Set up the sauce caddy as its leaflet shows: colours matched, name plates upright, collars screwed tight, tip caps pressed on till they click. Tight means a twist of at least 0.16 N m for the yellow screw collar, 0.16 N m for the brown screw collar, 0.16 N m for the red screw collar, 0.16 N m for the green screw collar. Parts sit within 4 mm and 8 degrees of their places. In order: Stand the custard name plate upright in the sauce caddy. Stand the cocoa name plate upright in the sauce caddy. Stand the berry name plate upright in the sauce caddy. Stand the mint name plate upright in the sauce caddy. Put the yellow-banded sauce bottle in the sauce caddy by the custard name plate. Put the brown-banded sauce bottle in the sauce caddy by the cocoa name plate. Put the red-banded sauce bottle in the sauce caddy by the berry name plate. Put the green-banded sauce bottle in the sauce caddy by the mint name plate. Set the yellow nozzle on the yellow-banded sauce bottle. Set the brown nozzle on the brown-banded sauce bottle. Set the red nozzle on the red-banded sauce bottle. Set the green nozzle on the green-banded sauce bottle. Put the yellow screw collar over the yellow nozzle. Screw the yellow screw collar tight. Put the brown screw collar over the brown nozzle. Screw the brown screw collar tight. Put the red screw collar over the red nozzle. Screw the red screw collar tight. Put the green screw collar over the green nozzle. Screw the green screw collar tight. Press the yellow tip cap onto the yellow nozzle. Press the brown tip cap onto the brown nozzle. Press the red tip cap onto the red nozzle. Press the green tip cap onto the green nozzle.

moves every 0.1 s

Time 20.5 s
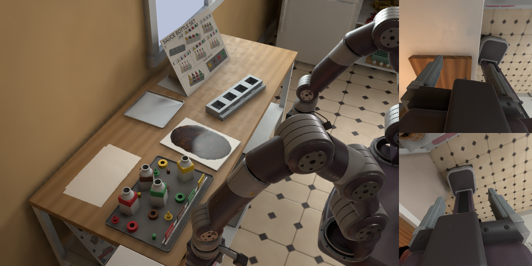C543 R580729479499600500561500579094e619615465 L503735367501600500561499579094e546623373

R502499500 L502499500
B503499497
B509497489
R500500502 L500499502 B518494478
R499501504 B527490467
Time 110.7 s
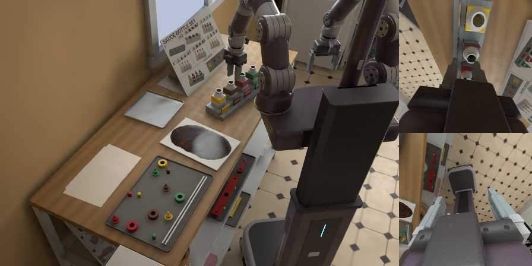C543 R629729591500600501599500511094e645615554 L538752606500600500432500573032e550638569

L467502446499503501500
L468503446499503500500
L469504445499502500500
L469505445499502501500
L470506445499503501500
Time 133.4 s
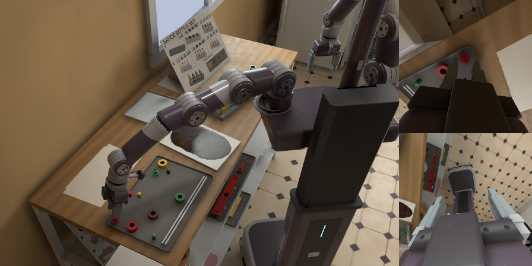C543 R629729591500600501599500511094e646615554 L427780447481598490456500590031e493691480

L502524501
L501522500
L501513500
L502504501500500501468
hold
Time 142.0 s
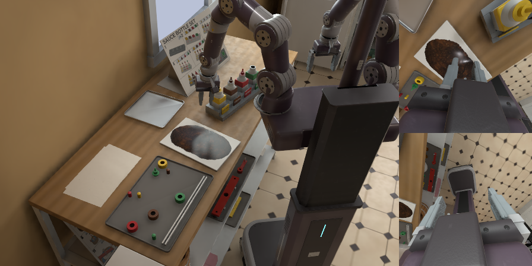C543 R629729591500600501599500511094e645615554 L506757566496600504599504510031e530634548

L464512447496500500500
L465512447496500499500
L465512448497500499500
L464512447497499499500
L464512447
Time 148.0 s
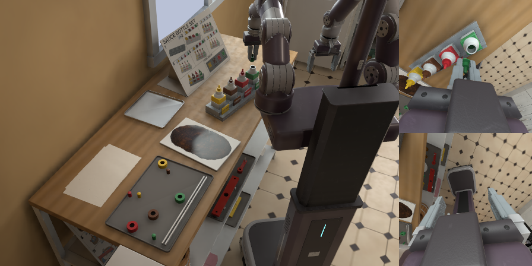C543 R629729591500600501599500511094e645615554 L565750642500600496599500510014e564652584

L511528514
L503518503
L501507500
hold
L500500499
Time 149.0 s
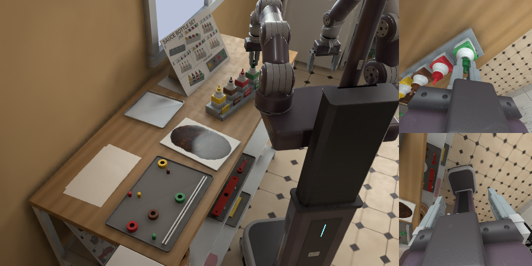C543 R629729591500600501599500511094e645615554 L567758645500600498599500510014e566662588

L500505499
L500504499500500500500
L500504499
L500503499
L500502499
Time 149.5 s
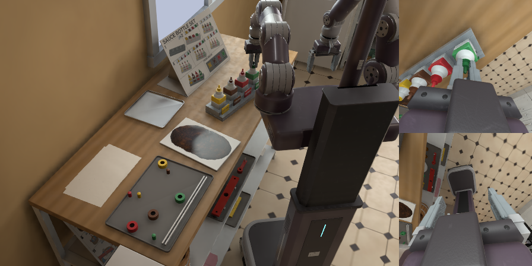C543 R629729591500600501599500511094e645615554 L567761645500600498600500510014e566663589

hold
hold
hold
L500500499500500500517
hold
hold
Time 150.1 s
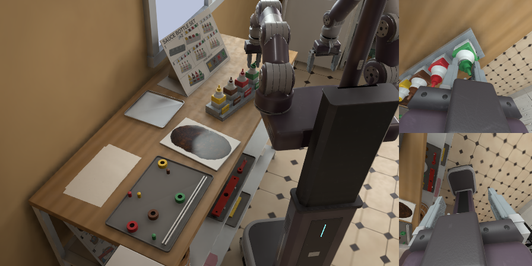C543 R629729591500600501599500511094e645615554 L567761645500600498600500510031e566664589

hold
L500494498
L500486498
L499477498500499500500
L498469495500498500500
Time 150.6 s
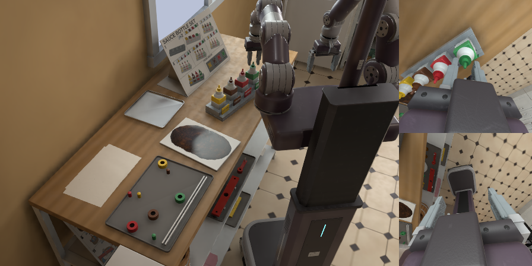C543 R629729591500600501599500511094e645615554 L567756645500600498599500510031e566659587

L491467486500496500500
L479470470500492500500
L470477459500489500520
L466488453499489500500
L464497451499489500500
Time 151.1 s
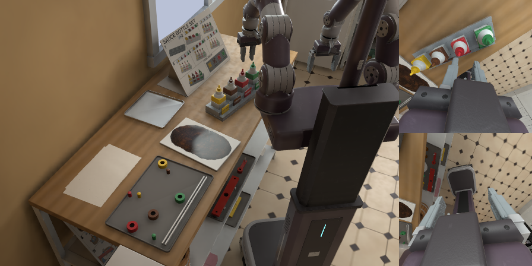C543 R629729591500600501599500511094e645615554 L555742629500600500597500525031e559640575

L464502451499488500500
L465506451499488500500
L465508452499488500500
L464510451499488501500
L465511451499489501500
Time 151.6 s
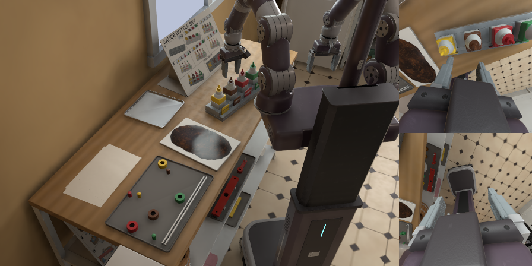C543 R629729591500600501599500511094e645615554 L534746603501600500589499547051e548633563

L465512452499489501500
L465513452499488501500
L465514452499488501500
L465514452499488501500
L465514453499489501500
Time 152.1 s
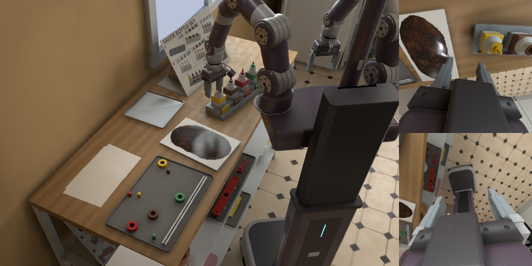C543 R629729591500600501599500511094e645615554 L515753578501600500576499565051e534633553

L465515453499489501500
L466516452499488501500
L466515452499488501500
L466515452499488501500
L466516452499488501500
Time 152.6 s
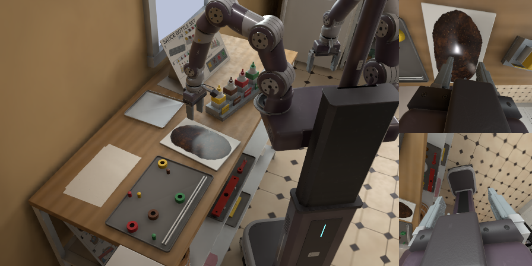C543 R629729591500600501599500511094e645615554 L495762553502600500560499580051e517639540

L466516452499489501500
L466516452499489501500
L467517453499488501500
L467518453499488502500
L468519454499489502500
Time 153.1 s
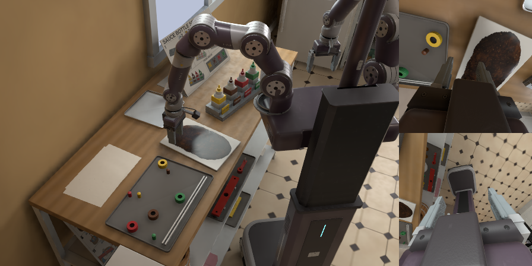C543 R629729591500600501599500511094e645615554 L476772528502600501541499591051e503650523

L469521455499489501500
L475521464499491501500
L485519477499494501500
L492512489499497501500
L498505496
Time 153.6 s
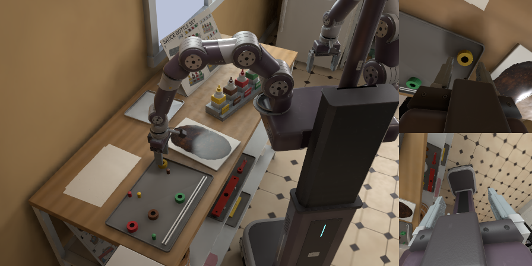C543 R629728591500600501599500511094e646615554 L464782513502600501528499596051e495662513

hold
hold
hold
L501506500
L502511500
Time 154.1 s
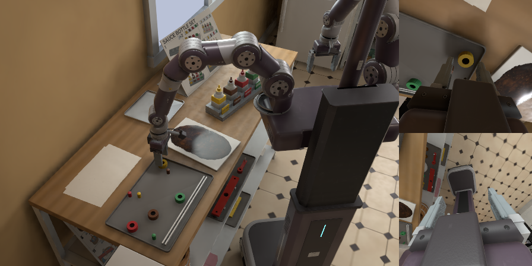C543 R629729591500600501599500511094e645615554 L464784513501600500528500596051e495663513

L502513500
L502512500
L501507500
L501502500500499500460
L500499500500499500460
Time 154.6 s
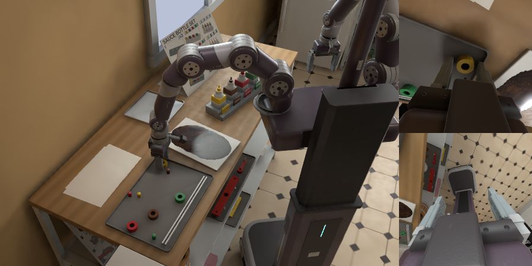C543 R629729591500600501599500511094e645615554 L464789513501600500527500596047e494668513

L501499500500500501460
L501499500500500501490
L501497500500500500490
L502488500500498500490
L504477503501495500500
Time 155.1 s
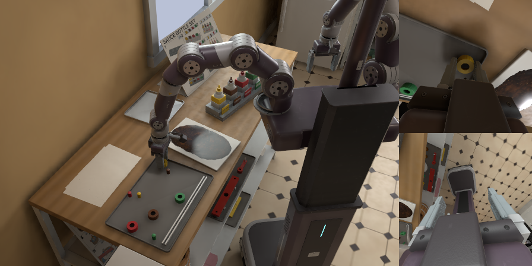C543 R629729591500600501599500511094e645615554 L464787513500600500526500597037e494666513

L512466515501486500500
L520457528500477499500
L526460538500472499500
L531467544501470499500
L533473547501469499500
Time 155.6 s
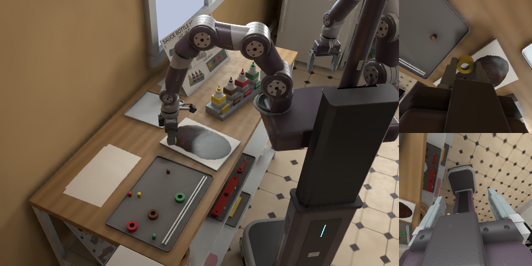C543 R629729591500600501599500511094e645615554 L475767528500600500483500599037e505646524

L534477549501468499500
L534480550501467500500
L535482550502467500500
L536483551502467499500
L536484550502467499500
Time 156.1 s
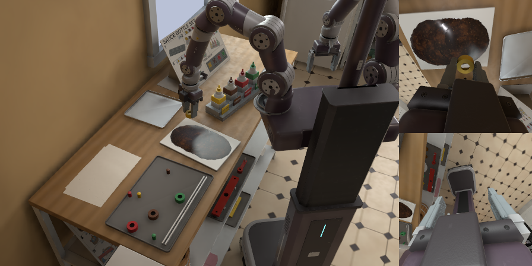C543 R629729591500600501599500511094e645615554 L494756555499600499429499570037e521636540

L536485551502466499500
L536486551502466499500
L536487551502467499500
L536489551502467499500
L537493551501467499500
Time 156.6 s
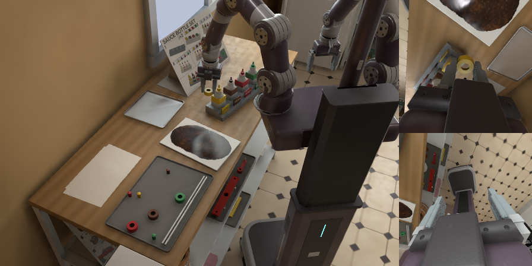C543 R629729591500600501599500511094e645615554 L513749583498600500401498513037e536632554

L534497547501470499500
L522507531501479499500
L511514514501489500500
L504511504
hold
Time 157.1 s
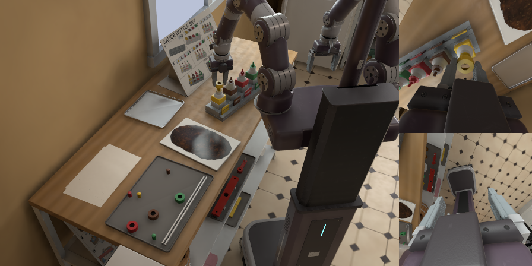C543 R629729591500600501599500511094e645615554 L524753598498600499402498480037e541637563

hold
hold
L501504499500500499500
L500508499
L500508500
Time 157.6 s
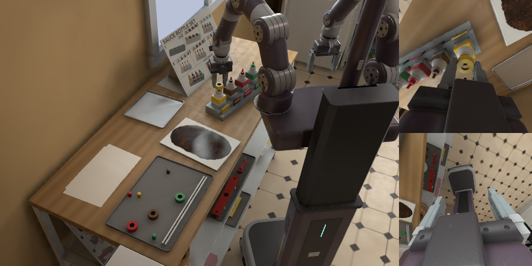C543 R629729591500600501599500511094e645615554 L524755597499600499402499480037e540638564

L500507499501500500500
L501506499
L501504499
L501503499
L501503498
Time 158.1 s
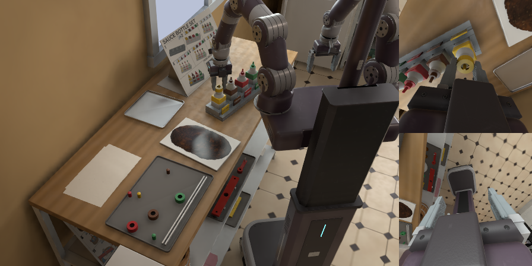C543 R629729591500600501599500511094e645615554 L523758598499600500402499480037e539641566

L501505498
L501508498500504500500
L501508498499523500500
L502507498499543501500
L501507498500552501500
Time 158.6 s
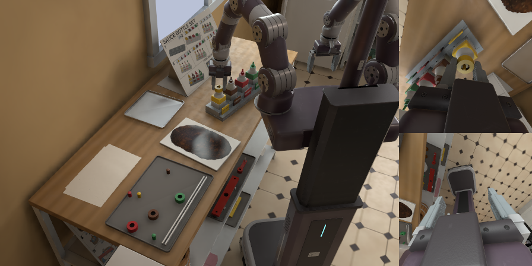C543 R629729591500600501599500511094e645615554 L524759598500600501401499514037e539641566

L501507497499553500500
L501507497499553500500
L500507497500554501500
L500507497500554501500
L500507497499555501500
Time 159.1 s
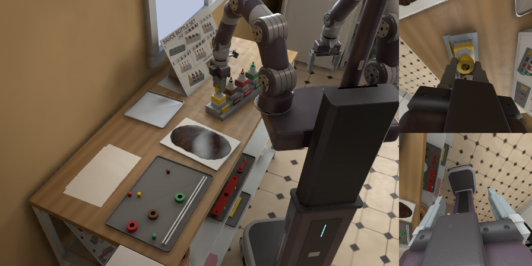C543 R629729591500600501599500511094e645615554 L524759598500600501461499592037e539641566

L500507498499554500500
L500507498500554500500
L500507498500554500500
L500507498500555500500
L500507499500554499500
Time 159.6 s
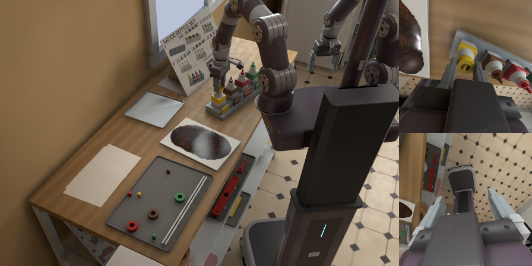C543 R629729591500600501599500511094e645615554 L524759597500600499559500581037e539642566

L500507499500554499500
L499507499500554500500
L499507499500554500500
L500507499500554499500
L500507499499554499500
